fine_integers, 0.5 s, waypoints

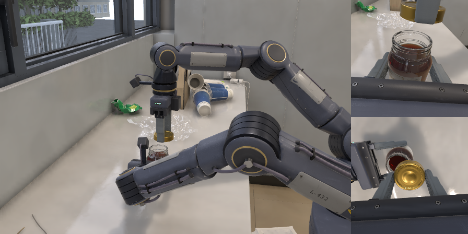R 600 -117 967, 0 0 -100, -7 -100 0, 57. L 611 -104 880, -4 -98 -21, -100 4 0, 69. Camera 407 773 1331, 17 -93 -32, -98 -18 1
60018,-11732,96693,-31381,1103,-39,5736,61106,-10409,87983,13281,-13836,10722,6875

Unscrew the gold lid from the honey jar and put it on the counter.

60282,-17467,90939,-31387,1107,-24,4758,71170,-4485,88477,16013,-11781,13000,5880
